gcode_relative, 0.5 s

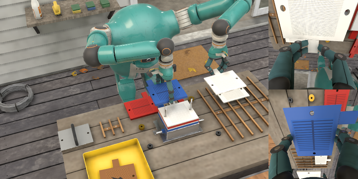R 504 -41 202, 2 1 -100, -100 0 -2, 113, tips 0 -65 147, 12 65 148, -12 65 148. L 456 234 198, 3 3 -100, 0 -100 -3, 21, tips 0 19 145, 12 -19 146, -12 -19 146. Base. Camera 1437 -438 1146, -71 19 -68, 31 95 -5

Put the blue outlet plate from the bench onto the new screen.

T1 G91 G1 X46.2 Y32.8 Z-2.9 A-0.1 B0.2 C0.0 S98.8
T2 G91 G1 X0.0 Y0.0 Z0.0 A0.0 B0.0 C0.0 S6.3
